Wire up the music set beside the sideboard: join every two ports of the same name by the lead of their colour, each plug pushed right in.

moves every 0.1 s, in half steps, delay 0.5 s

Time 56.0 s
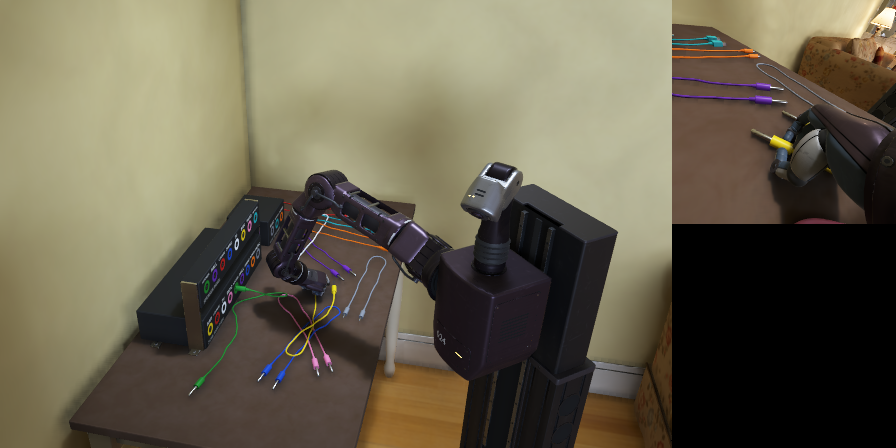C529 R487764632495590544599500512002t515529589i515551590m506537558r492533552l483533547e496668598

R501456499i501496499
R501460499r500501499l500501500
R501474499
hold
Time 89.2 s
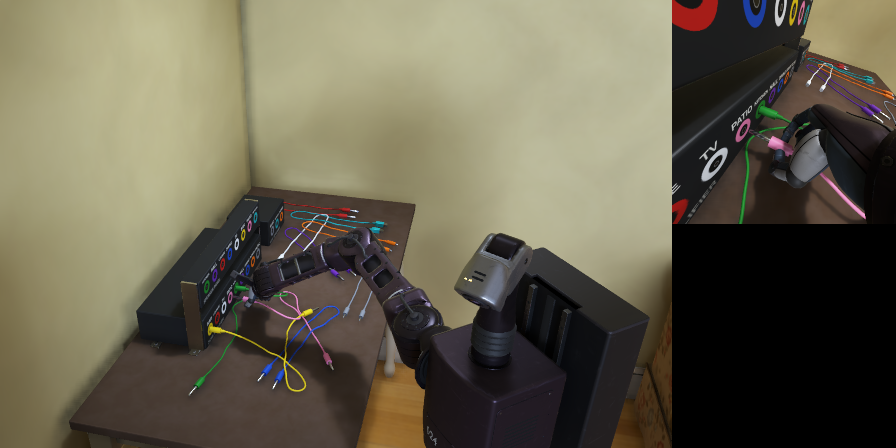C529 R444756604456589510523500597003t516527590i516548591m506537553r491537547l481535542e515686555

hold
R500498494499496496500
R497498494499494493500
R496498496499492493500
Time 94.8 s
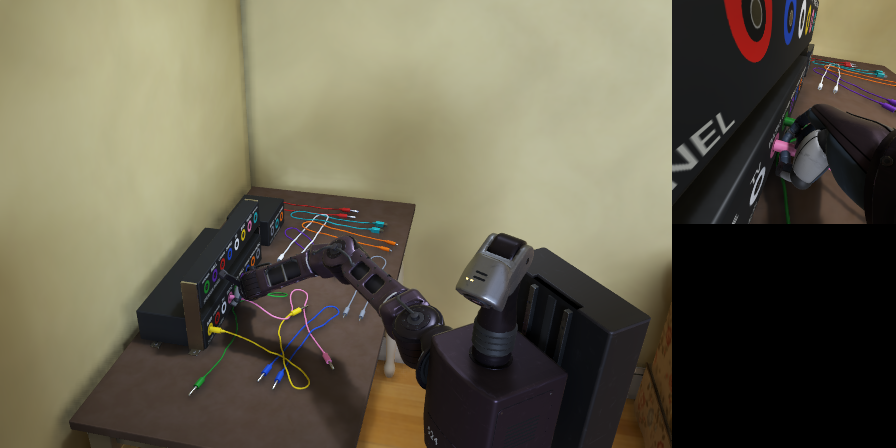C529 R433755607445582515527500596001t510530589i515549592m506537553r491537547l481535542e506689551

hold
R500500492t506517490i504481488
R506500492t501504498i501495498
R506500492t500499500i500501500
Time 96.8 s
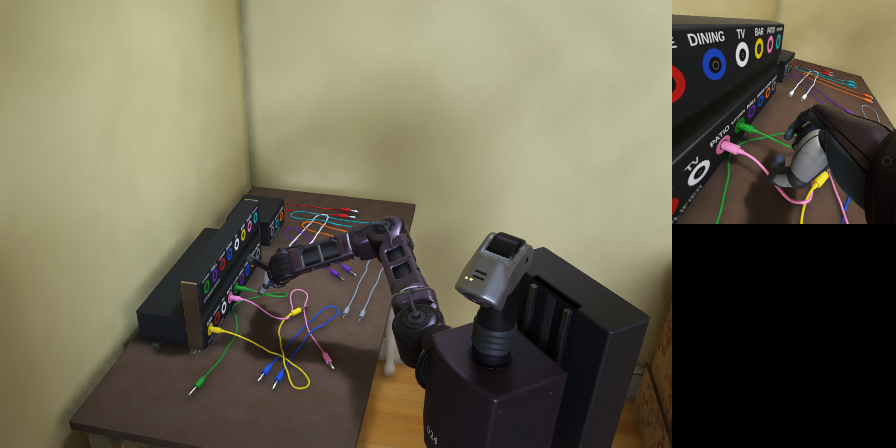C529 R456741601453587513526500597013t514521591i514558592m506536562r492533554l482532549e532680558

B498499501
B493495503
B484490507
B473484512
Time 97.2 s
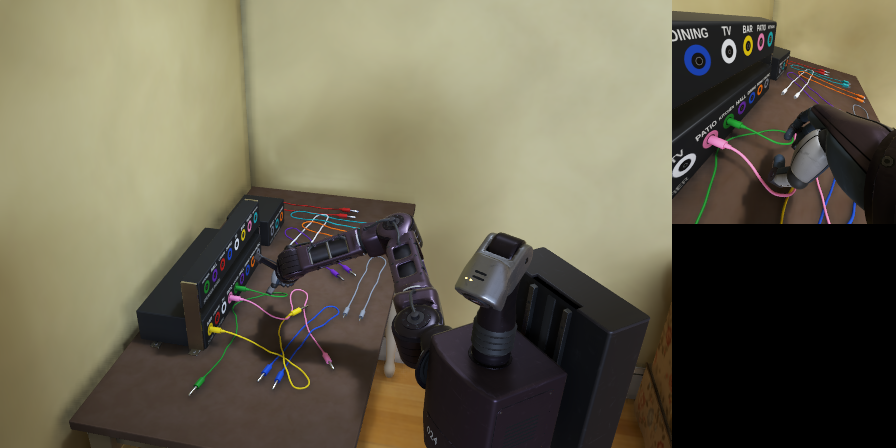C529 R460741600455588512526500597013t514521591i514558592m506536562r492534555l482532550e536678558

B464479516
B458474519
B453469521
B448466523
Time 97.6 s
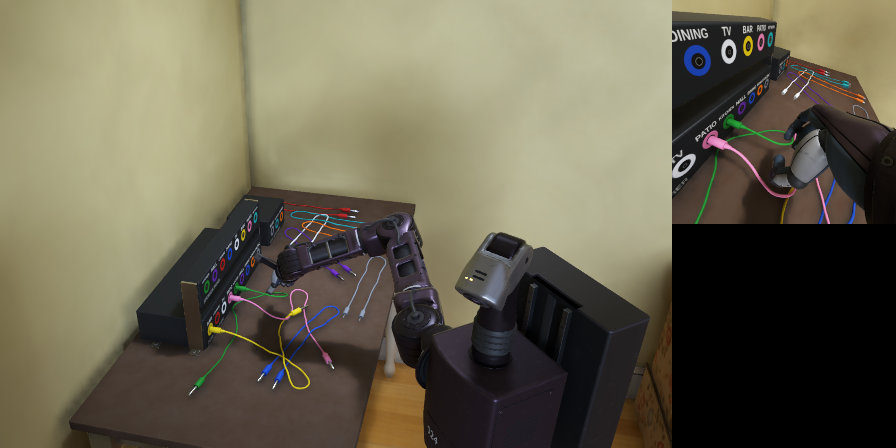C529 R460740601455588512526500597013t514521591i514558592m506536562r492534555l482532550e536678559

B445464525
B442462526
B441461527
R501502504500500500500 B442463526
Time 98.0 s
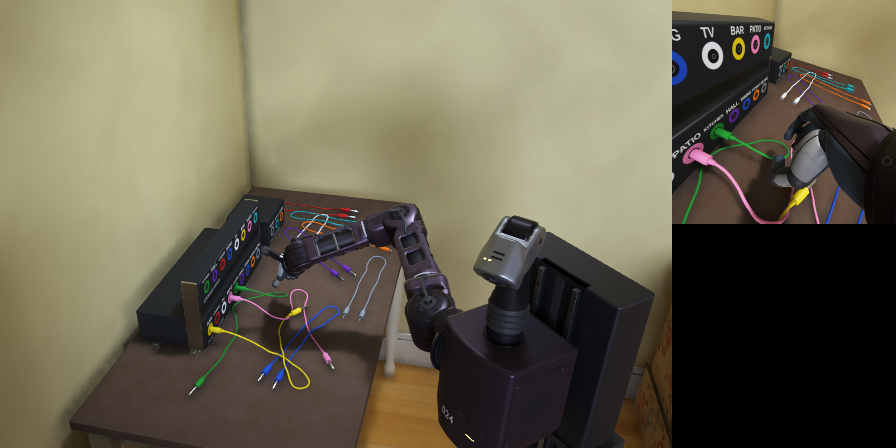C529 R463740609454588510522500598013t514521591i514558592m506536562r492534555l482532550e540678571

B444465526
B448467524
B453470521
B460475518
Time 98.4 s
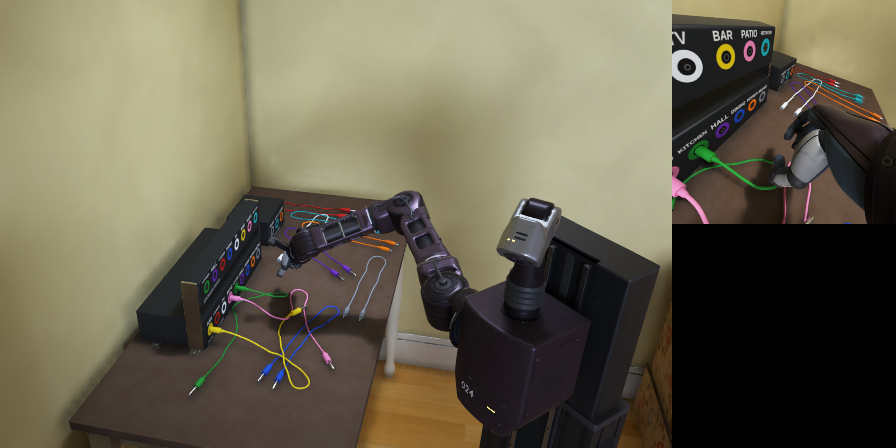C529 R465740623454588507514500599013t514521591i514558592m506536562r492534555l482532550e545678591

R499500496 B468481514
B477486511
B487492506
B495497503
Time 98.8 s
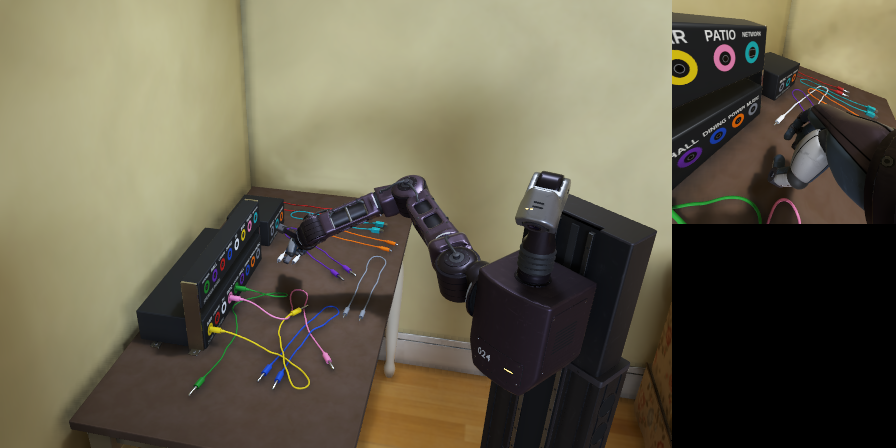C529 R467741639453588503507500600013t514521591i514558592m506536562r492534555l482532550e549678613

hold
hold
hold
hold
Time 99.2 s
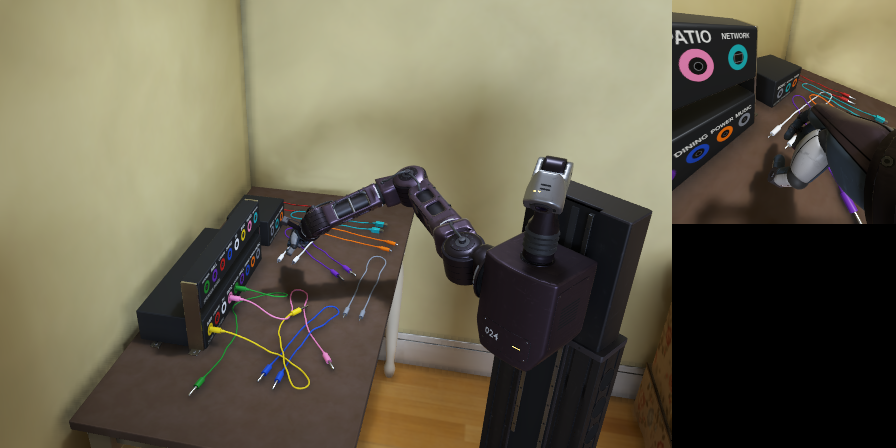C529 R468741649453588501502500600013t514521591i514558592m506536562r492534555l482532550e551678626

hold
hold
R501498493500498500500
R506502483500492497500
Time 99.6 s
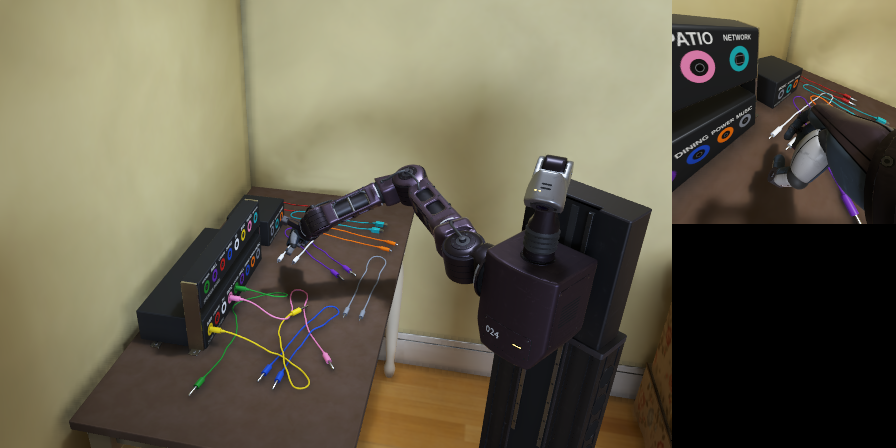C529 R467741648453588501502500600013t514521591i514558592m506536562r492534555l482532550e551678627

R514504469500484494500
R523506452501476490500
R526504438501468487500
R523500432503464486500
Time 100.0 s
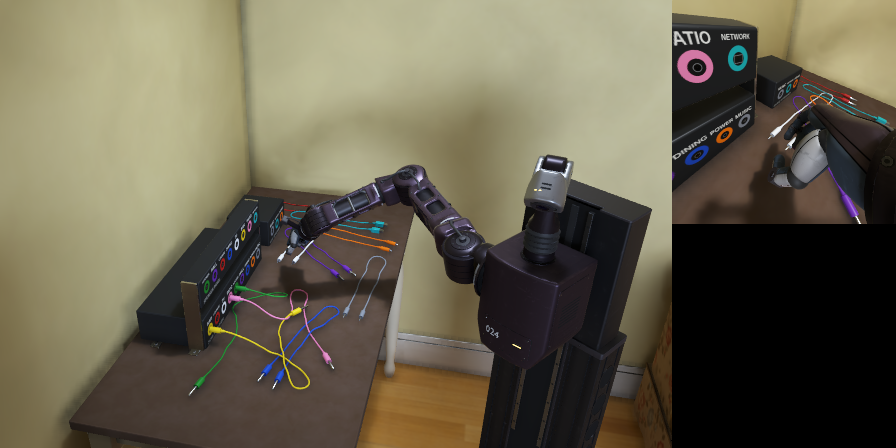C529 R467741649453588501502500600013t514521591i514558592m506536562r492534555l482532550e551678627

R522496431503462486500
R520496432504462487500
R520500429504462487500
R520508429504462487500
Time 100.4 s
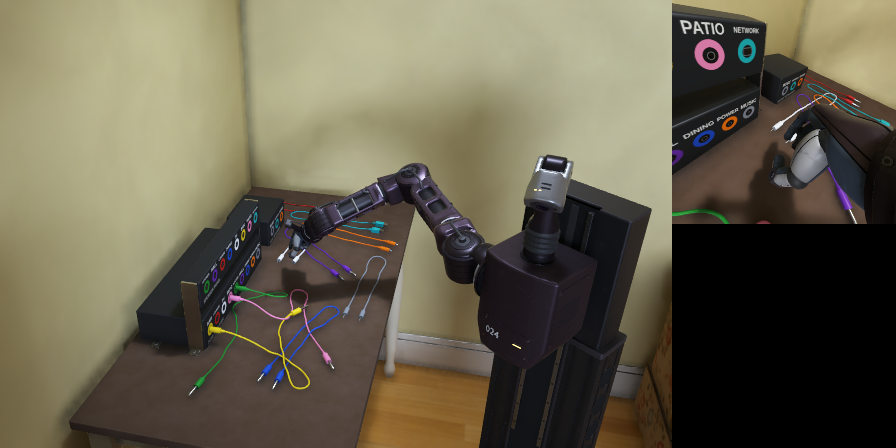C529 R470742644456590497492500600013t514521591i514558592m506536562r492534555l482532550e554677627

R523516429504462487500
R524526431507462487500
R523530435506464489500
R517526446506472492500
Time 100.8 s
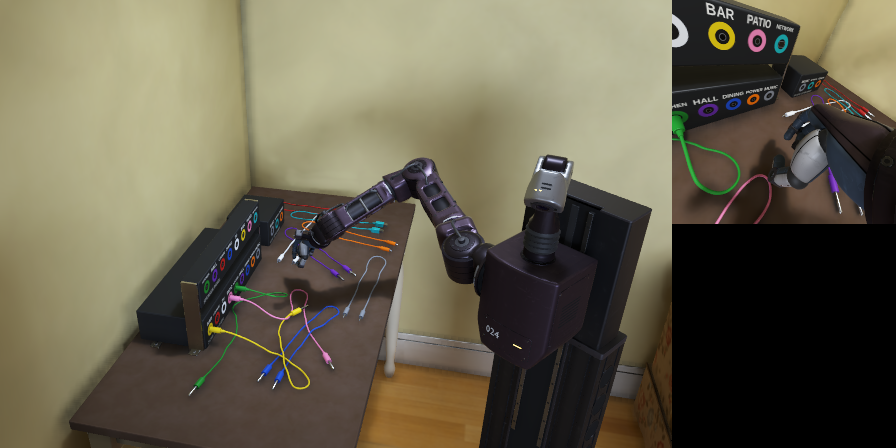C529 R474742631467594489468499595013t514521591i514558592m506536562r492534555l482532550e557673627

R513520462504480493500
R507510479
hold
hold
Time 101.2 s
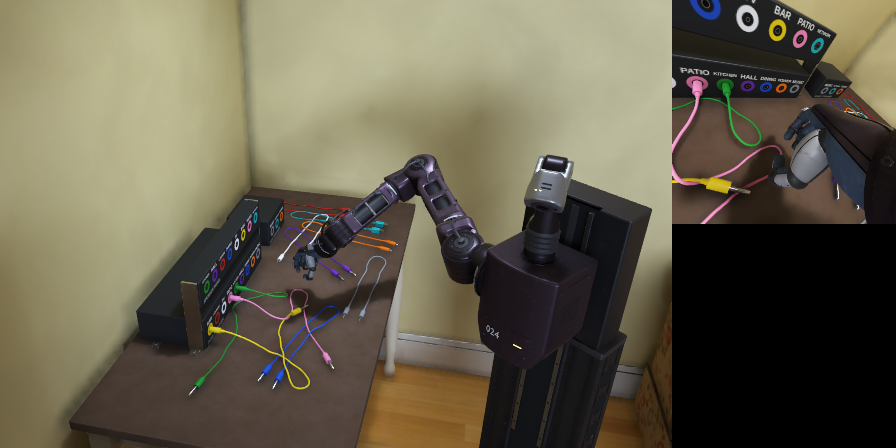C529 R479745617478596486445499584013t514521591i514558592m506536562r492534555l482532550e558671627

hold
R500498497500498500500
hold
hold
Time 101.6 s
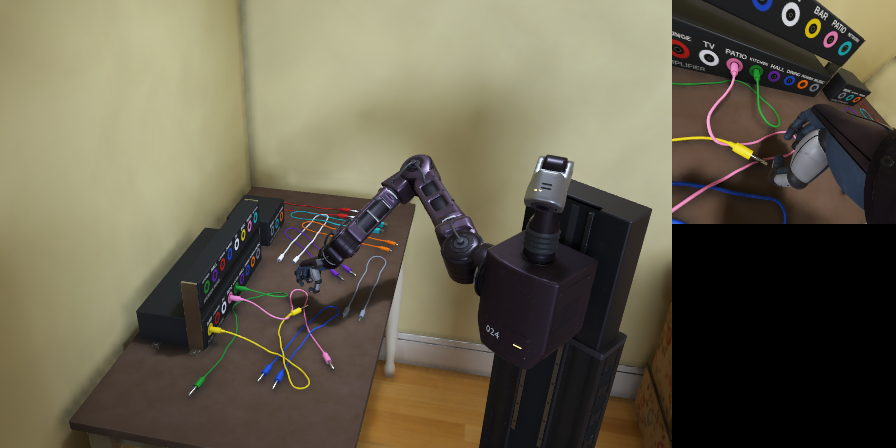C529 R482749610484598486433500575013t514521591i514558592m506536562r492534555l482532550e556671627

hold
R500500500
hold
R499500496
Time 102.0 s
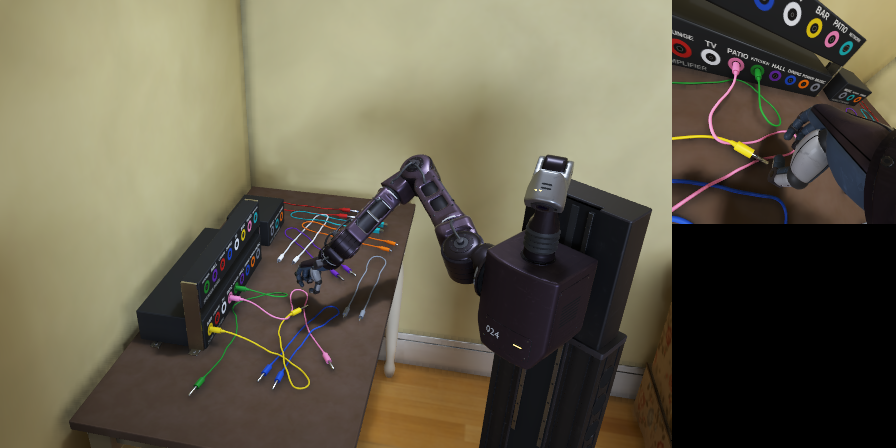C529 R482749609485598486433500574013t514521591i514558592m506536562r492534555l482532550e556671627

R487508484
R476518470
R466532463500498500500
R468540462
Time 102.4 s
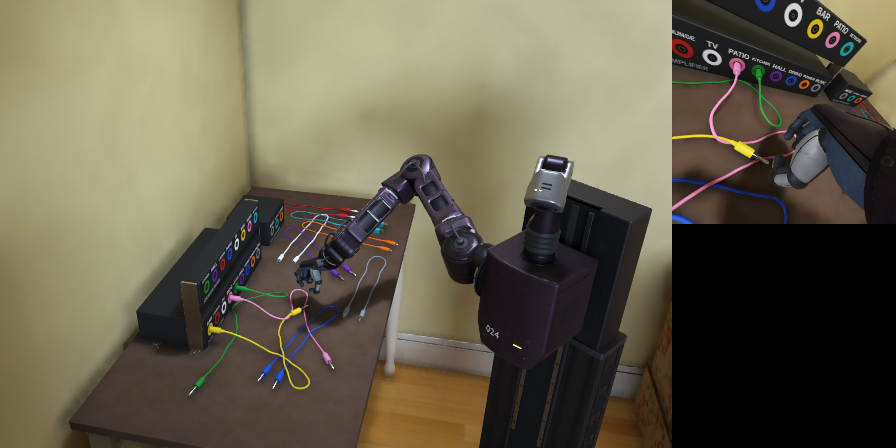C529 R482749609485598486433500574013t514521591i514558592m506536562r492534555l482532550e556671627

R478544472500498500500
R490544484
R497542494
R500536497
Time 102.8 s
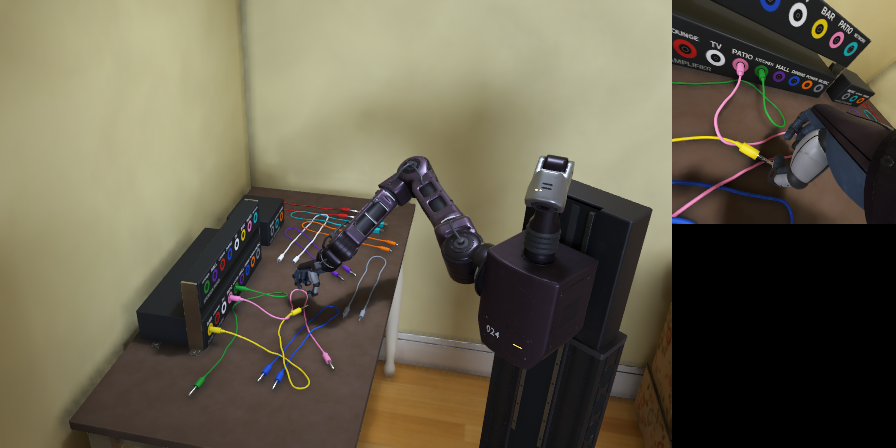C529 R480750607485598486433500574013t514521591i514558592m506536562r492534555l482532550e553673626

R500522497
R501508499
hold
hold
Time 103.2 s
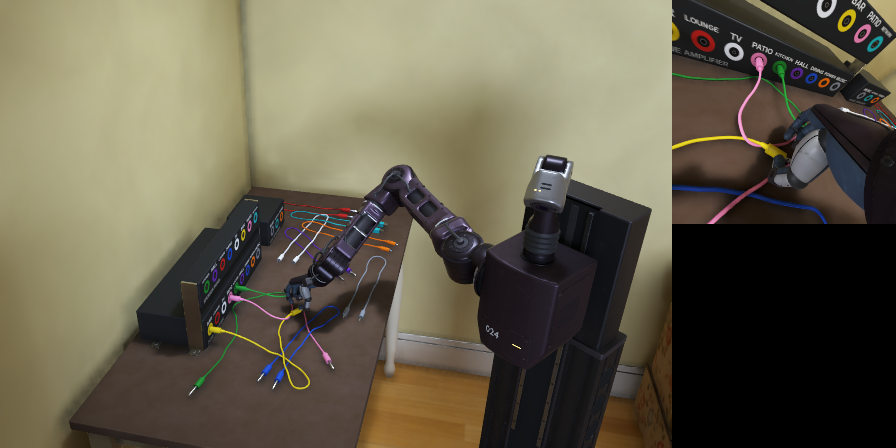C529 R475759602485598485432500573013t514521591i514558592m506536562r492534555l482532550e544678624

hold
hold
hold
Ri499500501
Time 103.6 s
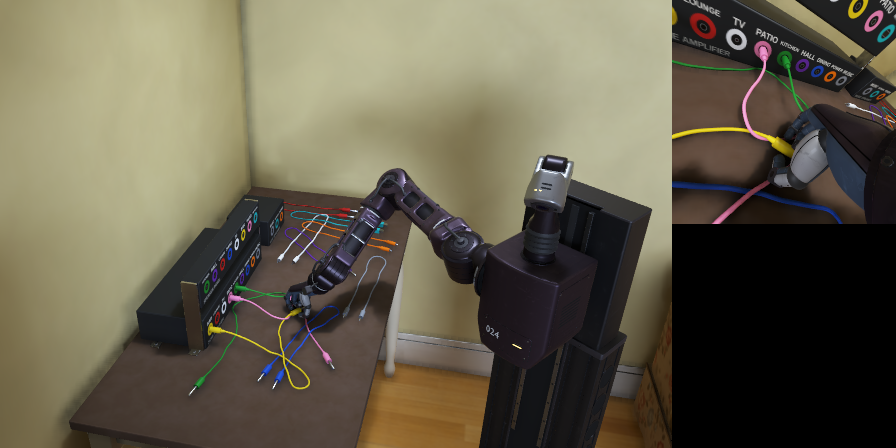C529 R475763602485598486432500573013t514521591i514558591m506536562r492534555l482532550e541680623

hold
R501502499t501508500i501492501
R500502500500502500500t500503499i500498500
R500504500500504500500t501506498i501494498m500500498r500500498l500501499
Rt501509496i501491496m500500497l501500498
R501502499501502499500r500500497l501500498
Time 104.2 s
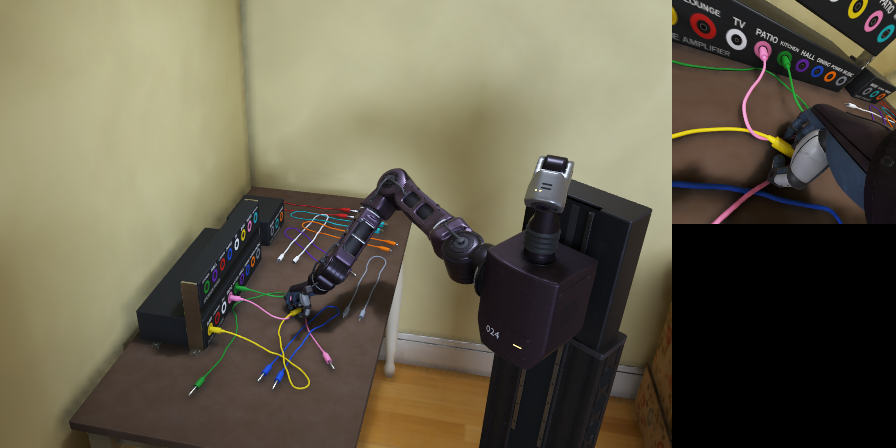C529 R475764602485598486432500573013t514521591i514558591m506536562r492534555l482532550e541680623

Rm500500497l501500498
Rt501506498i501494498r500500498l500500498
Ri501493497m500500497r500500498l500500498
Rt501507497i501492497r499500498l500500498
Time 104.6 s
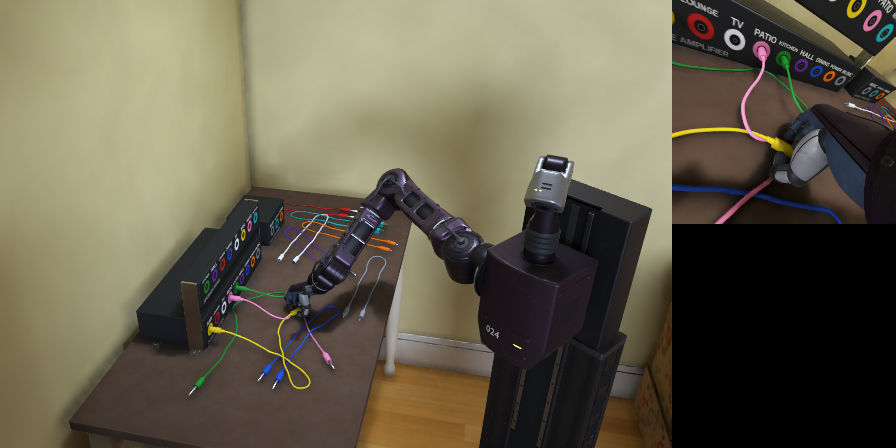C529 R475764602484598486433500574007t514525590i515555591m506536561r492534555l482533549e541680623

Rm500500497r499500498
R500496497t501508497r500500498l500501498
R500480497r500501498
R500462497i502491497m500501499
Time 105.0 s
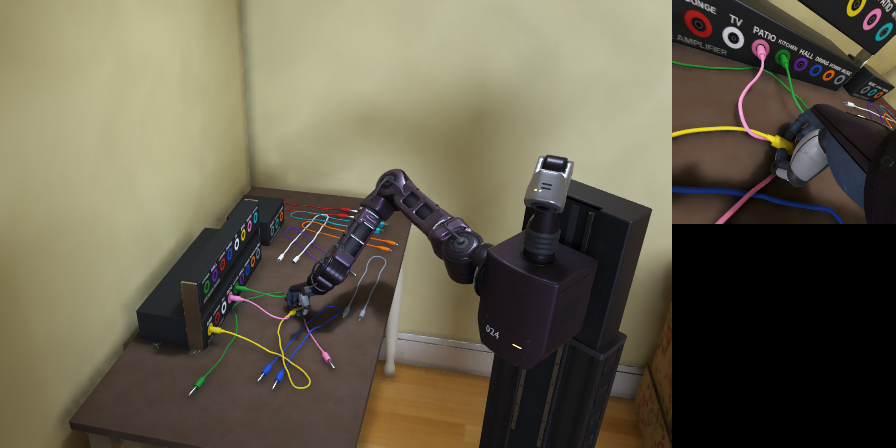C529 R475764602484598486434500575001t515530589i515551590m506536558r492534552l483533547e541680623

R501454499e523492509
R501462499
R501478499m500501499r500501499l500501499
hold
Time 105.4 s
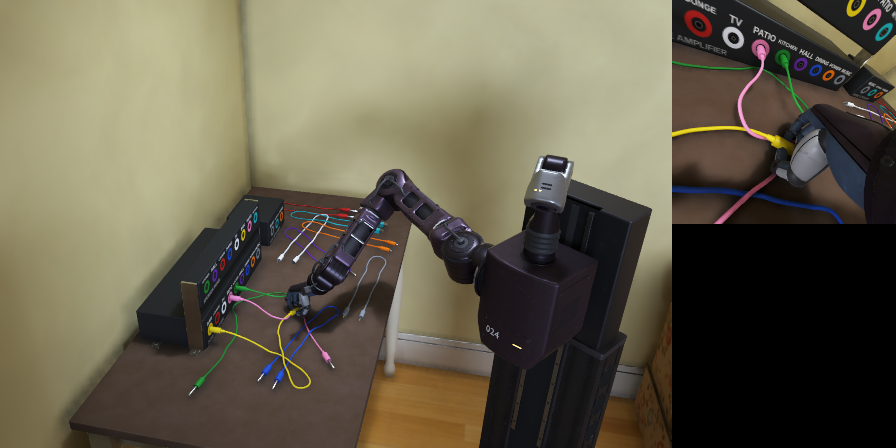C529 R475764602484598486434500575001t515530589i515551590m506536554r492534550l482533545e541680623

R499498499
hold
hold
hold
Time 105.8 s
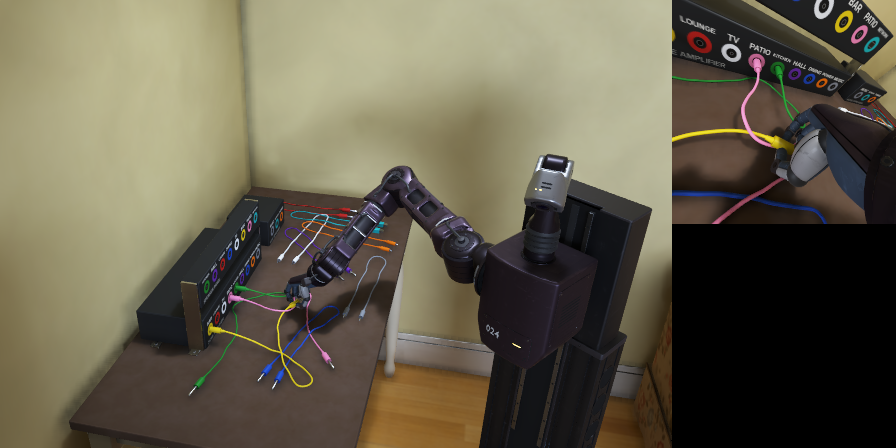C529 R475756602484598486434500575001t515530590i516551591m506537553r492535548l482534544e545678624

hold
hold
R500498497
hold
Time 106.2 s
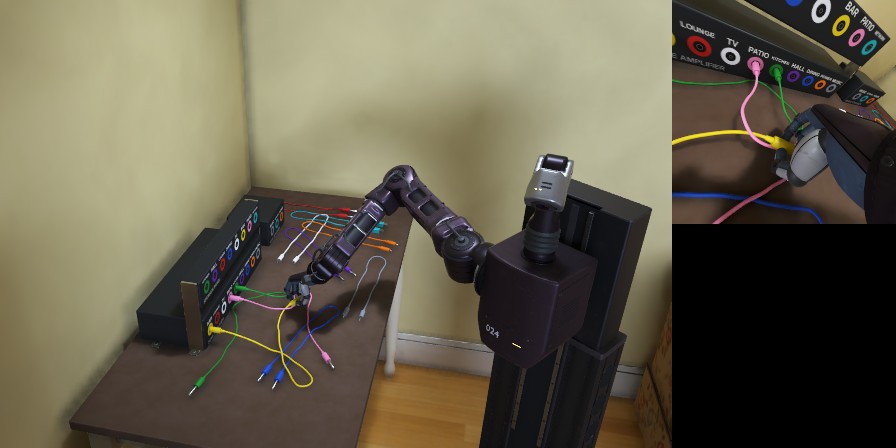C529 R475756602485598486434500575002t515530590i516551591m506538553r492535547l482535543e545678625

R499498499
hold
hold
hold
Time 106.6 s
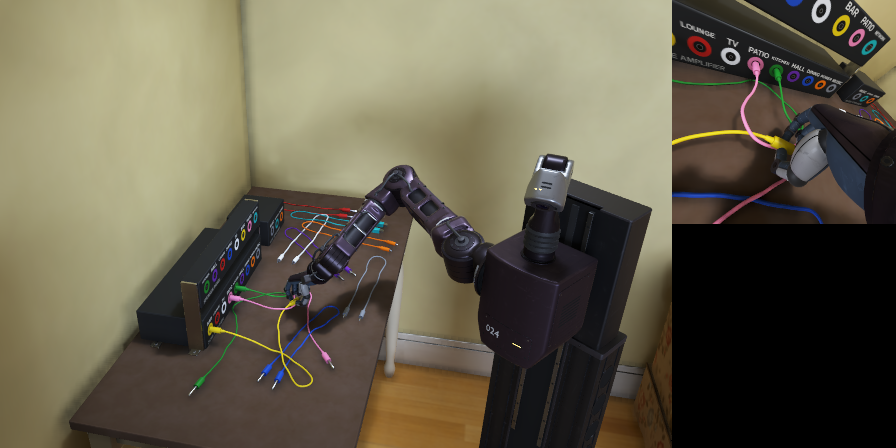C529 R475756602484598486434500575002t515530590i516551591m506538553r492535547l482535543e545678625

hold
hold
hold
hold
hold
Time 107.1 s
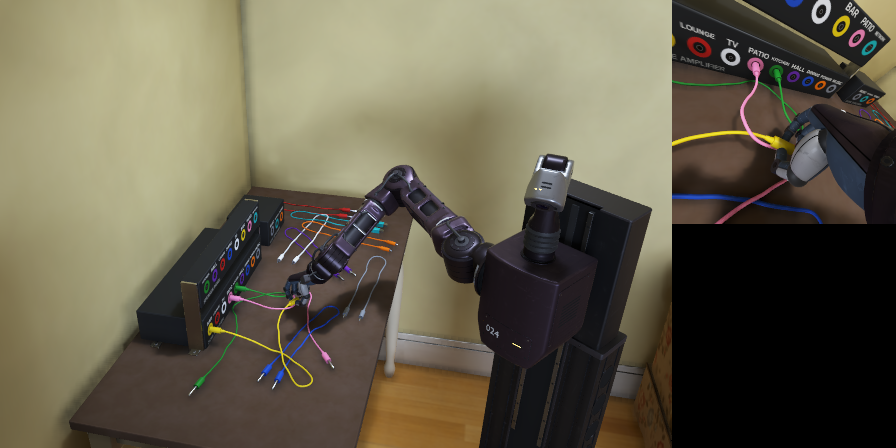C529 R475755603484598486434500575002t515530590i516551591m506538553r492535547l482535543e545678625

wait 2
R503474497500498500500
R506452500500494500500t502514492i502487492
R513450507500482500500t502517489i502483489
R520468517500468500500
R523484523500460500500t502518489i504483489r500501499
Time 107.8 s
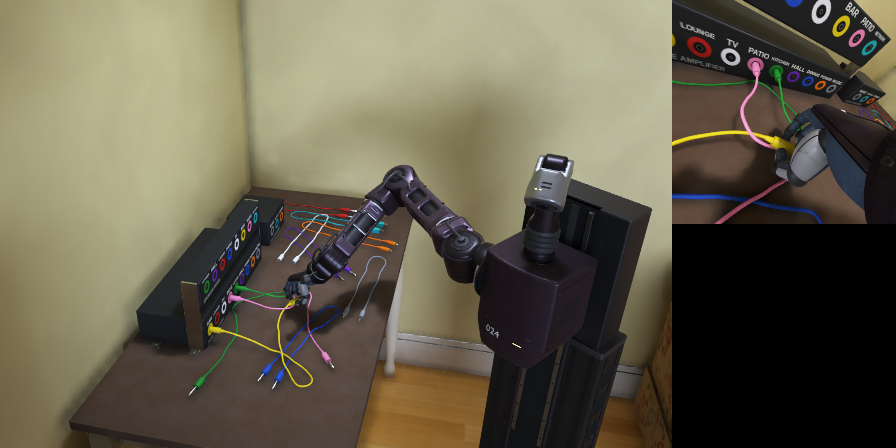C529 R475755602484598486434500575002t515530590i516551591m506538553r492535547l482535543e545678625

R522492526500458500500t502518490
R521498524500458500500
R523500523500458500500
R523500523500458500500
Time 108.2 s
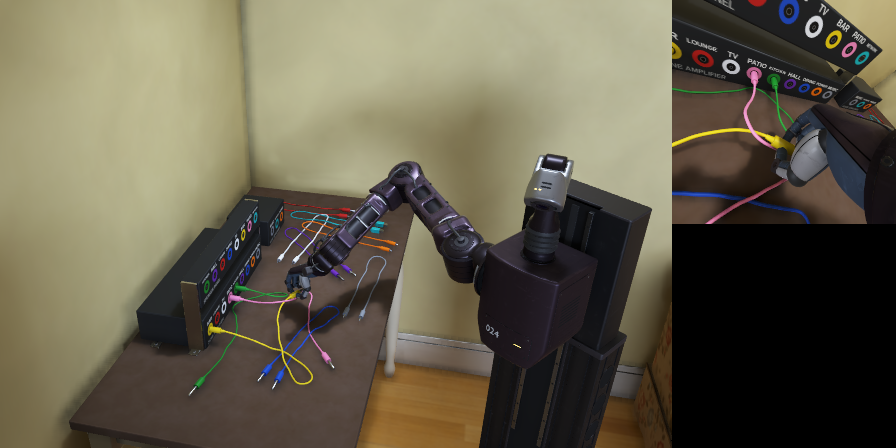C529 R476749603485598486430500571001t515530589i515550591m506538553r492535547l482535543e549675626

R523498523500458500500
R521498524499458501500
R521498524499458501500
R521500524500456500500
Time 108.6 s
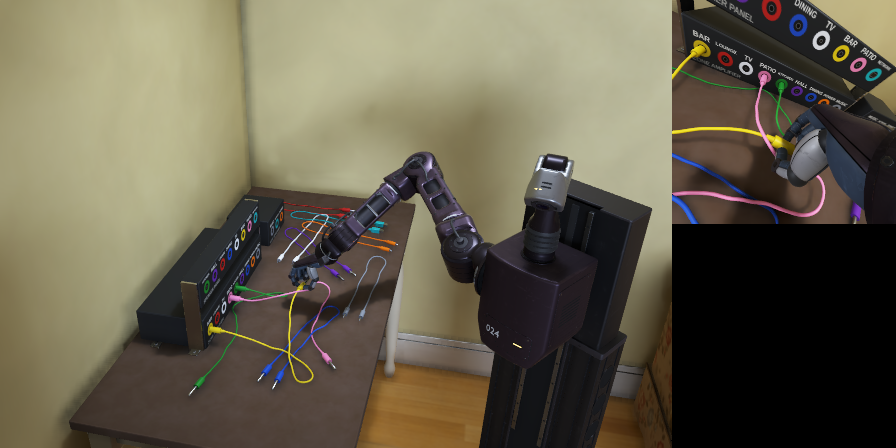C529 R480747608490598482413500550001t515530589i515550591m506538553r492536547l482535543e558669627

R521500521500456500500
R521500521499456499500
R523498523499458499500
R524500521499458499500
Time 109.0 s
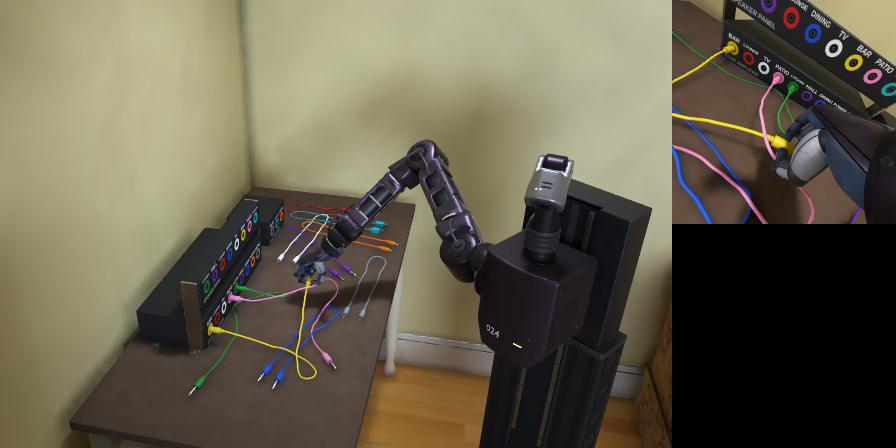C529 R484747613495598480403500523001t515531589i515550591m506538553r492536547l482535543e558659624

R523502520500458500500
R523504523500458500500
R521506521500458500500
R521508521500458500500
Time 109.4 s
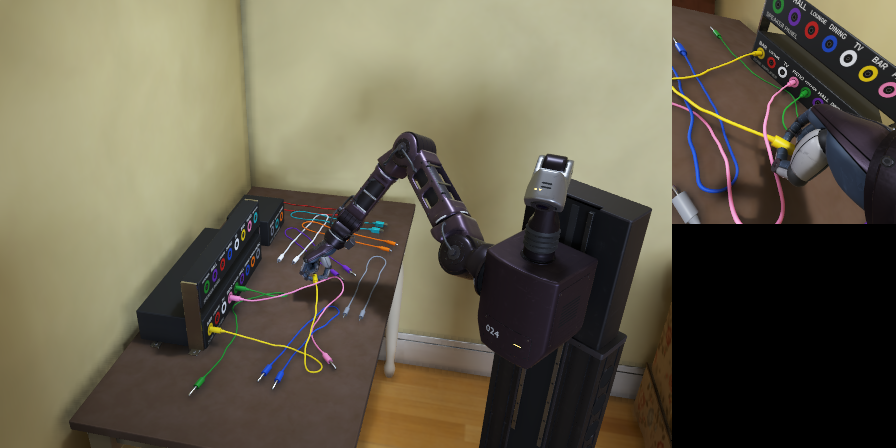C529 R489747618501598479400500494001t515531589i515550591m506538553r492536547l482535543e548651617

R521510521500458500500
R520514520500460500500
R518524518500466500500
R511542511500476500500
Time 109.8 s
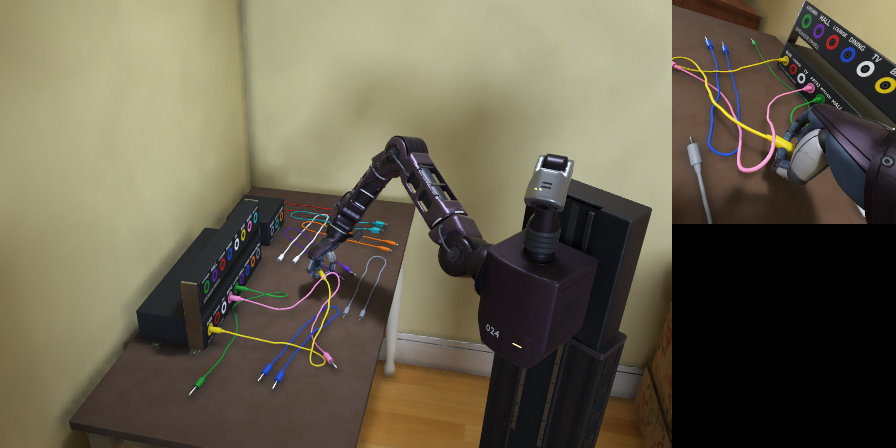C529 R493747623507598480406500466001t515531589i515550591m506538553r492536547l482535543e544653616

R507558504
R501560499501496499500
R500552497
R500530497
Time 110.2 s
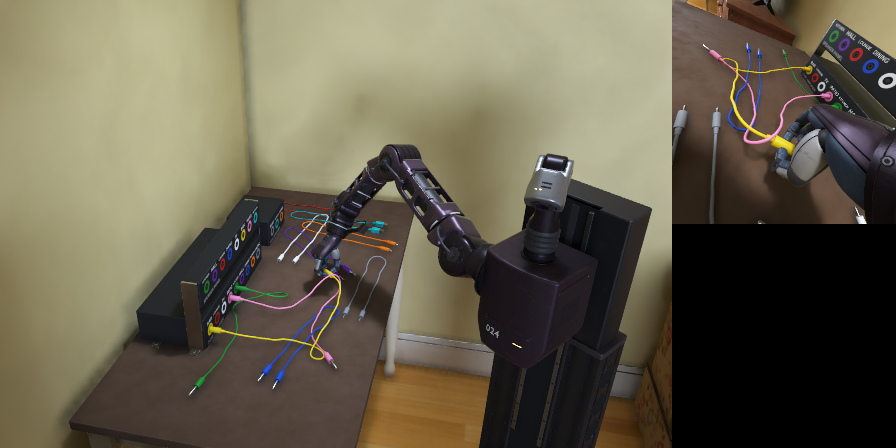C529 R498749628512598483419500441001t515531589i515550591m506538553r492536547l482535543e541659618

hold
hold
hold
hold
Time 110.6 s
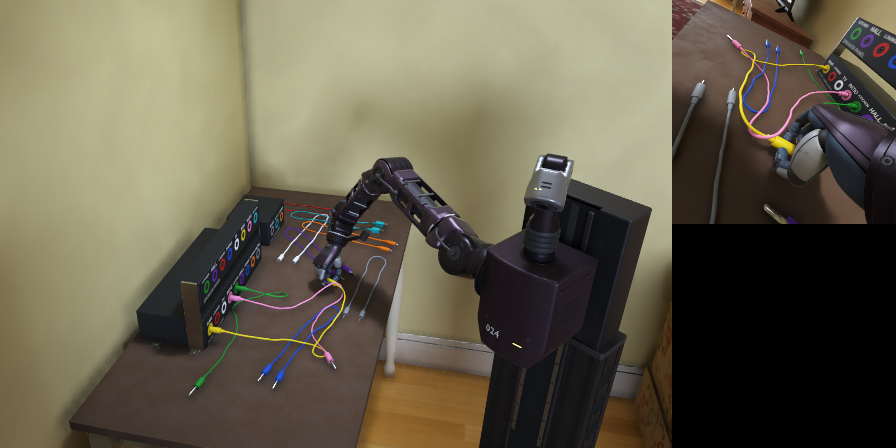C529 R499759629514598484426500433001t515531589i515550591m506538553r492536547l482535543e537669619

hold
hold
hold
Rt503517490i504483490
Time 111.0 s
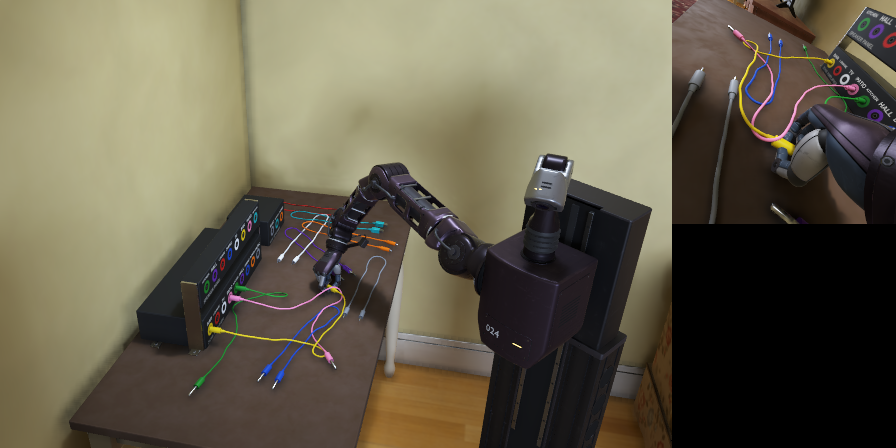C529 R499763629515598485426501433001t515531589i515550591m506538553r492536547l482535543e535672619

Rt501509495i502491495m500499503r500500502l500500501
Rt500497500i500502499m500500506r500497504l501499505
Rt499491501i499507500m499499508r500499506l501498505
Rt499490501i499508500m499500505r500499504l500499505
Rt499492501i499506501m500499504
Rt500497501i500502501m500500502r500500502
Rl500500501
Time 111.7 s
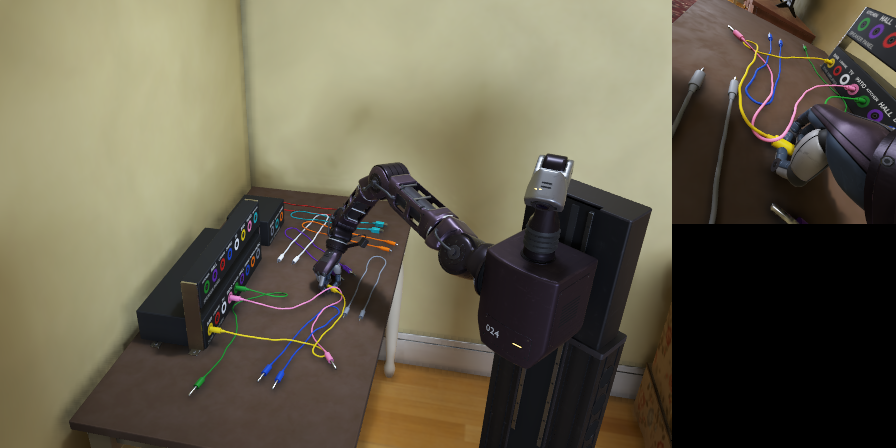C529 R499763629515598485426501433001t515530589i515551591m506537554r492536548l482535543e535672619

Rt500501500i500499500
Rr500500501
hold
hold
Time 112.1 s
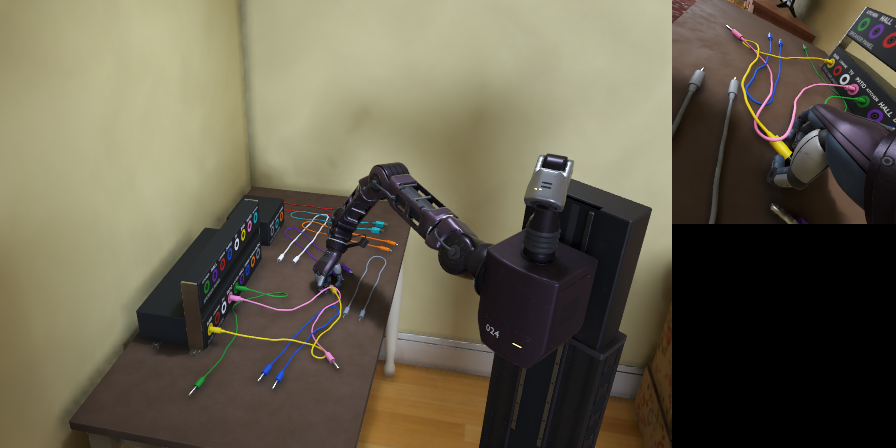C529 R499763629515598485426501433015t514520591i514559591m505536561r492534553l482533549e535672619

R501492499r500499501
R501472499
R497450503
R486432514
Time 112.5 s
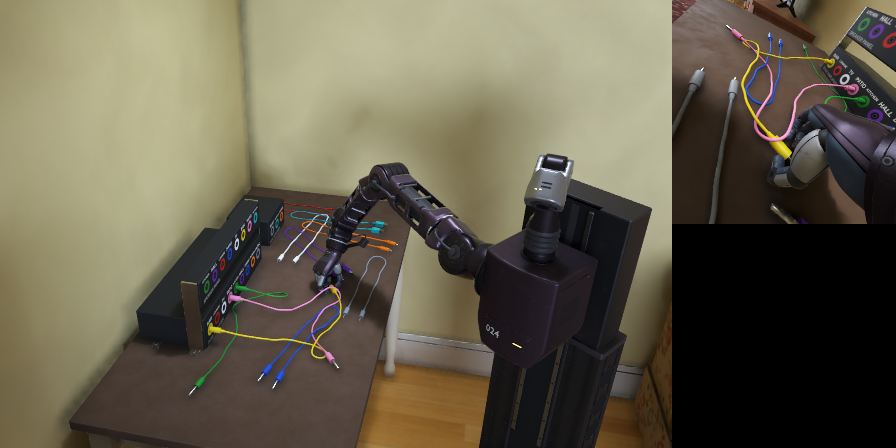C529 R499763629515598485426501433014t514521591i514558592m505537562r492534555l482533550e535672619

R477430523
R474442525
R480462520
R487480510
hold
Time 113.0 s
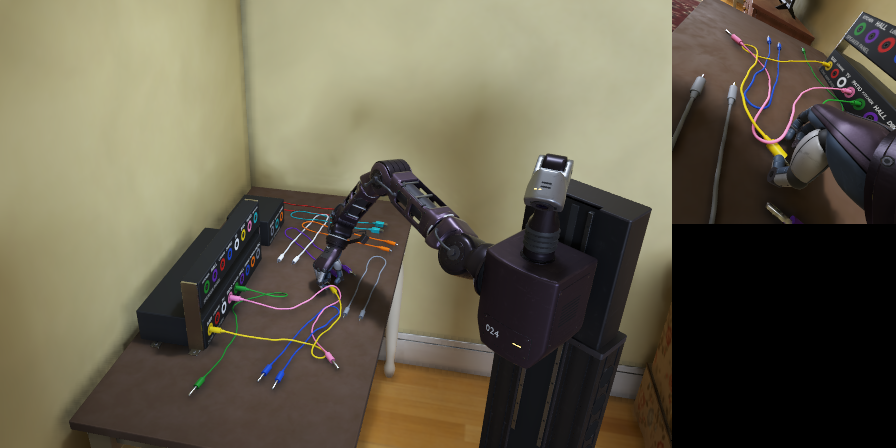C529 R499759630515598485426501433014t514521591i514558592m505537562r492534556l482533550e537668619

hold
hold
hold
hold
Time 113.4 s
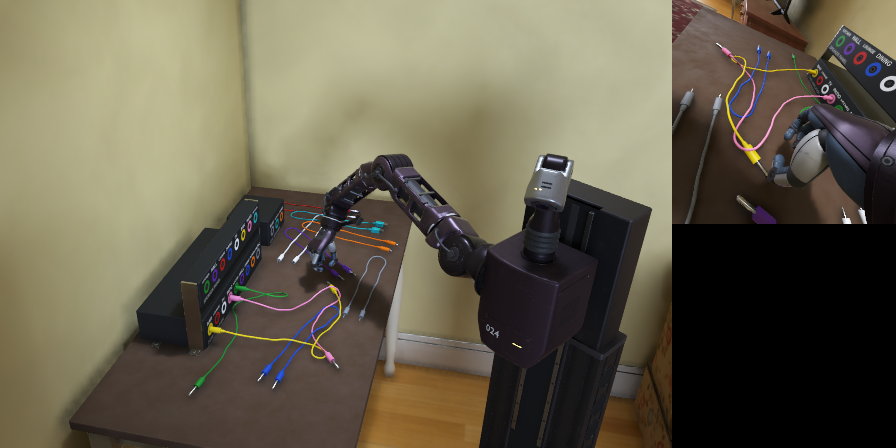C529 R495748635515598485426501432014t514521591i514558592m505537562r492533556l482533550e537665618

hold
hold
hold
hold
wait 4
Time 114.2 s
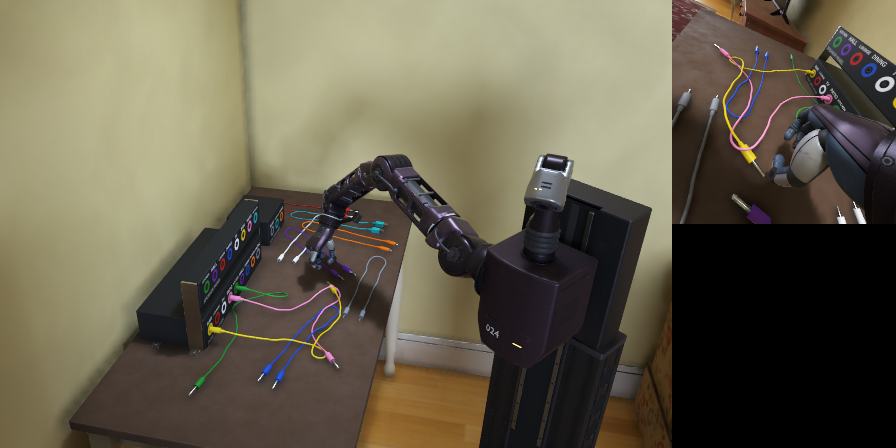C529 R494747635515598485426501433014t514521591i514558592m505537562r492533556l482533550e536665618

B502499497
B506494485
R500500497 B513485467
B520477450
